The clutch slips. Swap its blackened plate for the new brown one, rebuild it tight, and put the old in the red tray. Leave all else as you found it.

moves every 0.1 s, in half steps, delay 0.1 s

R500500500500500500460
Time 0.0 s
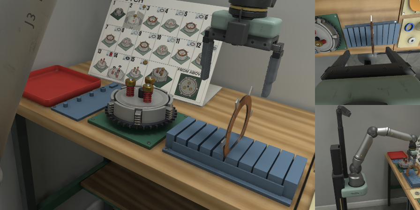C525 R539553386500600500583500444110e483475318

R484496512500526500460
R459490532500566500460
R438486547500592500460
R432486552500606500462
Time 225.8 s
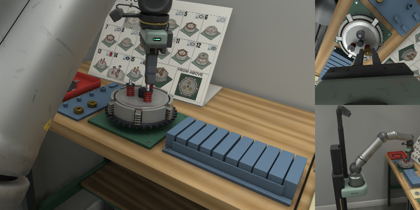C525 R500570432500600500495500600023e487492344

R500500500500612500500
R502500499500614500500
R502500499500614500500
R502500499500612500500
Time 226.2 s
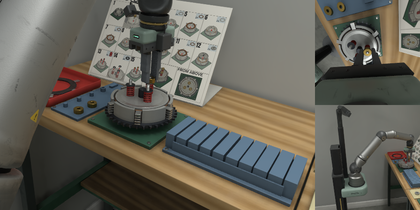C525 R500570432500600500574500568023e481490345

R499500498498612501500
R499500498498612501500
R499500498498612501500e470500510
R499500498498612501500
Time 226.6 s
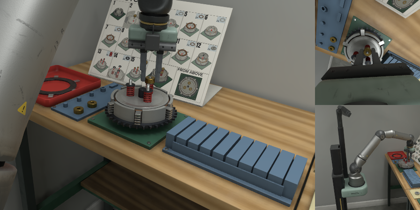C525 R500570432500600500599500488023e476490347

R499500498498614501500
R499500498500614500500
R499500498500612500500
R499500498500612500500
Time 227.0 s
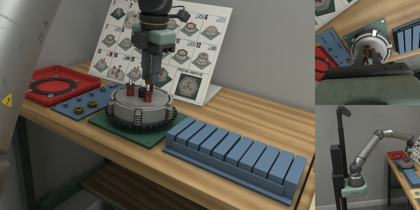C525 R500570432500600500554500416023e470490349

R499500498500612500500
R499500498500614500500
R499500498500614500500
R499500498500612500500
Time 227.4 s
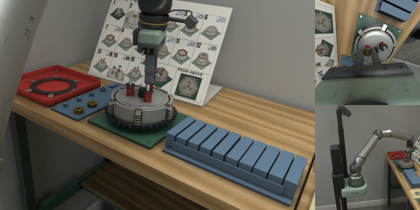C525 R500570432500600500470500404023e465491351

R500500500500612500500
R500500500500614500500
R500500500500614500500
R500500500500614500500
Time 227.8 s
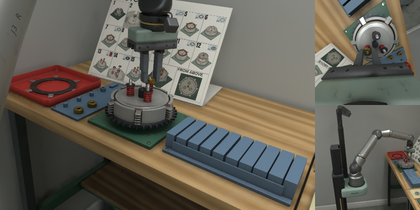C525 R500570432500600500408500461023e460492353

R500500500500614500500
R500500500500608500500
R500500500500568500500
R500500500500524500500
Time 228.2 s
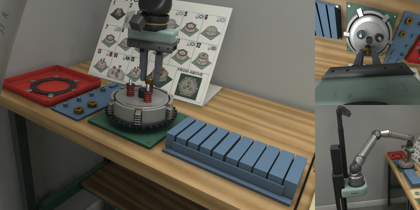C525 R500570432500600500407500538023e455495355

hold
hold
R500500500500502500510
R500500500500502500509
hold
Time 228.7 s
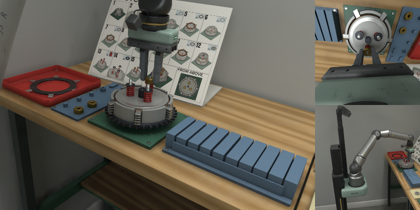C525 R500570432500600500409500541028e454495355

hold
R500492500
R500476500
R490466500500478500500
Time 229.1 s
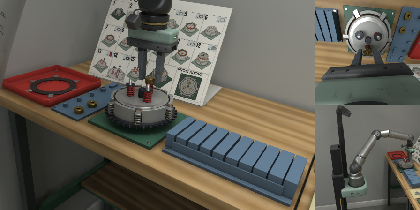C525 R500569432500600500409500542032e454495355

R473466497500436500500
R453476497500404500500
R438490496500394500500
R426502497500392500500
